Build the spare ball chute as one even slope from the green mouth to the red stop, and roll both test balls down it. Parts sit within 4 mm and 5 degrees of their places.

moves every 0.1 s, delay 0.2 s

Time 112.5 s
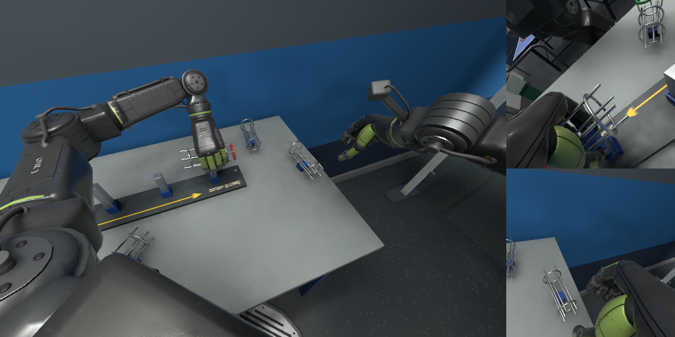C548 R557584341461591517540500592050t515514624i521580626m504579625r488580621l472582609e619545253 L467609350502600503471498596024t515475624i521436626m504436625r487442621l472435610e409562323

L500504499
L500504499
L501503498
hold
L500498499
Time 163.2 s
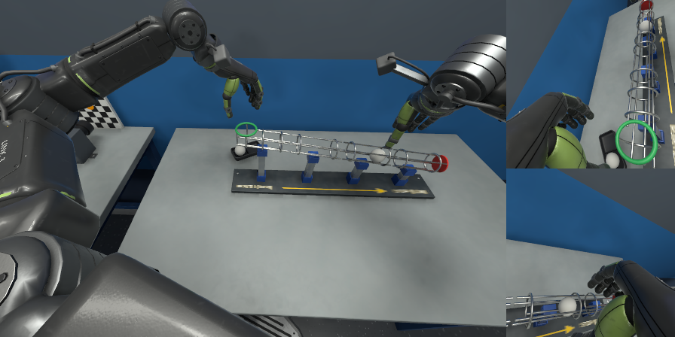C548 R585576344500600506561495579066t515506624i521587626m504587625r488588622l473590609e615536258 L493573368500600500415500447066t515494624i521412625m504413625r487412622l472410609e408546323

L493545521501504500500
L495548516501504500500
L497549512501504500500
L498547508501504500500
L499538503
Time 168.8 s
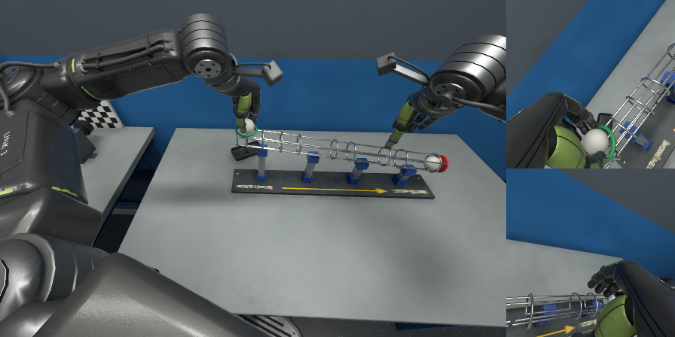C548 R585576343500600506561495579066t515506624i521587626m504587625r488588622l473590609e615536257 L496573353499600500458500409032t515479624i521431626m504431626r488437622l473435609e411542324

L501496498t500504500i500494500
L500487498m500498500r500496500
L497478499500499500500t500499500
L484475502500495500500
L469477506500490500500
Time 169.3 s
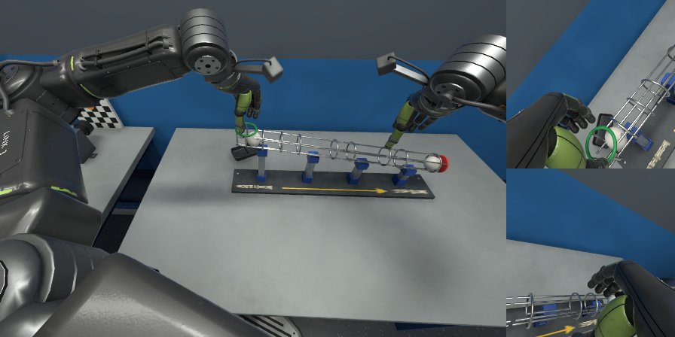C548 R585576343500600506561495579066t515506624i521587626m504587625r488588622l473590609e615536257 L496571353499600501458500409051t515487624i521420626m504420626r488421622l473418609e411541324

L457482508500488500500e476497483
L450489509500487500500e473502480
L448496510500487500500e472506478
L449500510500487501500
L451506510500487501500
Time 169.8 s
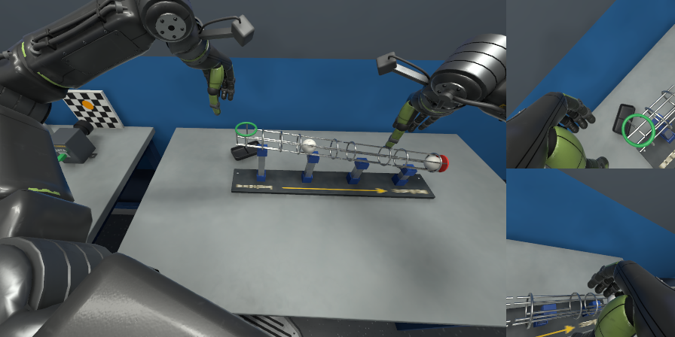C548 R585575343500600506561495579066t515506624i521587626m504587625r488588622l473590609e615536258 L479561357500600500474500404050t515486624i521420626m504420626r488420622l473418609e402539318

L457510508500488501500
L468512505500491500500
L481512502500494500500
L492507501
L498502499500499501500
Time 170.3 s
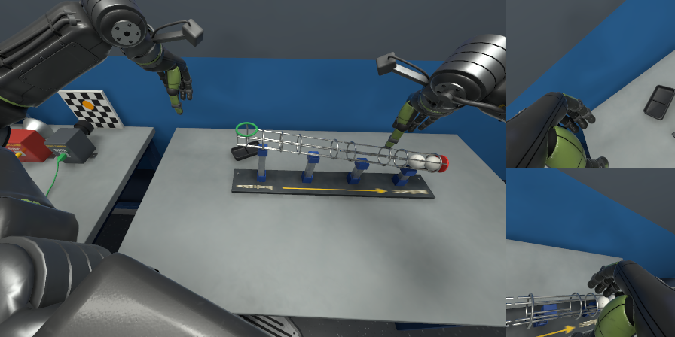C548 R585576344500600506561495579066t515506624i521587626m504587625r488588622l473590609e615536258 L455565362500600500495500400050t515486624i521420626m504420626r488420622l473418609e390545306

L501499499
hold
hold
hold
hold
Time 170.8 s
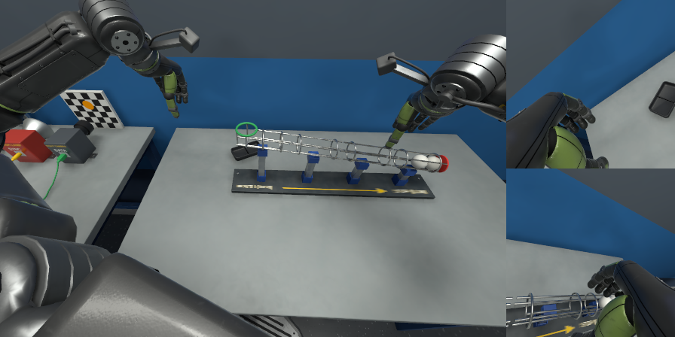C548 R585576344500600506561495579066t515506624i521587626m504587625r488588622l473590609e615536258 L453567363499600500498500400050t515486624i521420626m504420626r488420622l473418609e389545305

hold
R502495493
R503491486
R505485476
R507482469
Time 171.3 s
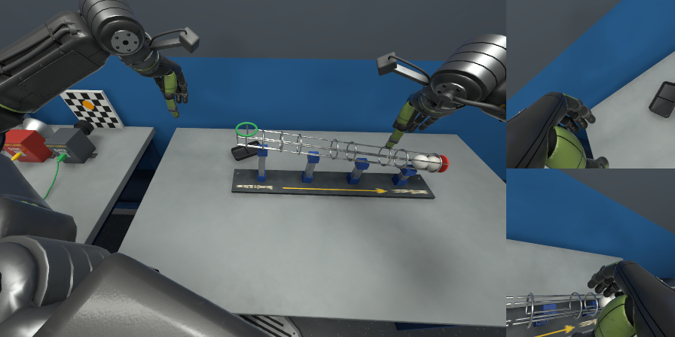C548 R585575343500600506561495579066t515506624i521587626m504587625r488588622l473590609e615536257 L453567363499600500498500400050t515486624i521420626m504420626r488420622l473418609e389545305

R508479466
R507480467
R505484474
R504489482
R502494491
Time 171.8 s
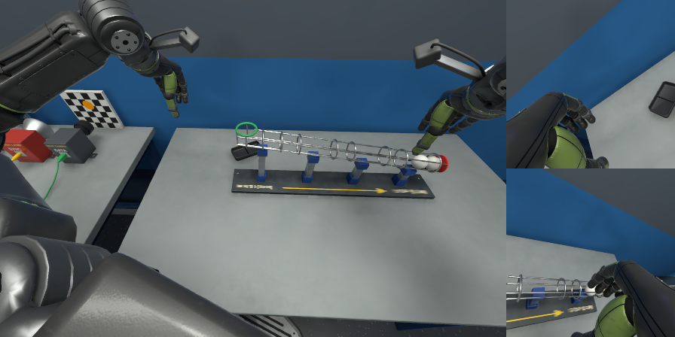C548 R588566328500600507561495579066t515506624i521587626m504587625r488588622l473590609e621533246 L453567363499600500498500400050t515486624i521420626m504420626r488420622l473418609e389545305

hold
R500499499
hold
hold
hold
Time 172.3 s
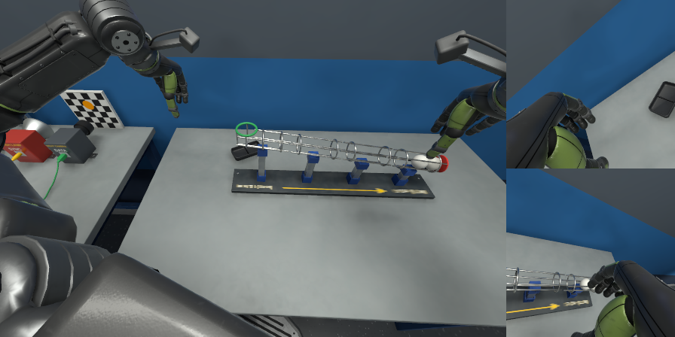C548 R589563324500600506561495579066t515506624i521587626m504587625r488588622l473590609e623532242 L453567363499600500498500400050t515486624i521420626m504420626r488420622l473418609e389546305

hold
hold
hold
hold
hold
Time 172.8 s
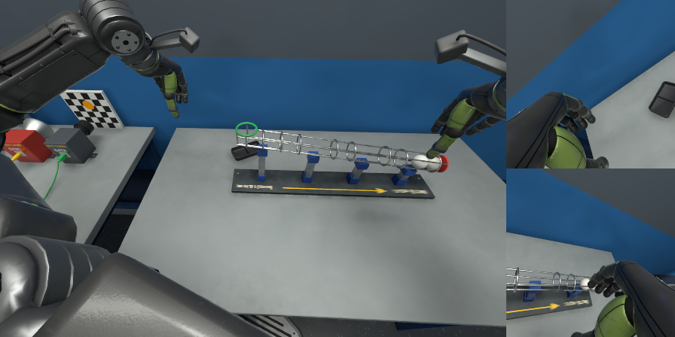C548 R589563324500600506561495579066t515506624i521587626m504587625r488588622l473590609e622532242 L453567363499600500498500400050t515486624i521420626m504420626r488420622l473418609e389546305

hold
hold
hold
hold
hold
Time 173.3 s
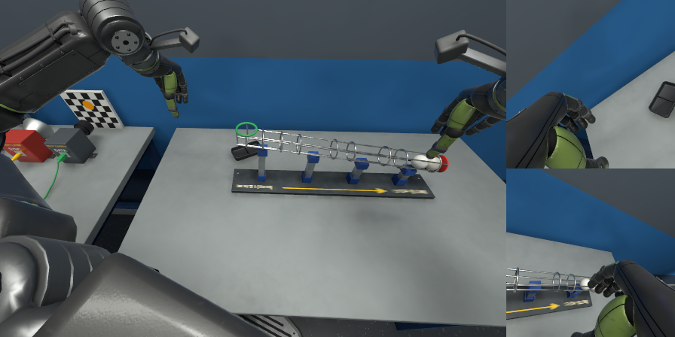C548 R589563324500600506561495579066t515506624i521587626m504587625r488588622l473590609e622532242 L453567363499600500498500400050t515486624i521420626m504420626r488420622l473418609e389546305

done
